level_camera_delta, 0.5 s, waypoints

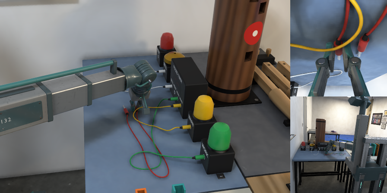R -30 769 1117, -14 91 40, -95 0 -33, 13. Base. Camera 792, 1 54 84, 100 -1 0

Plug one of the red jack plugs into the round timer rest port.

R506469547500537500487
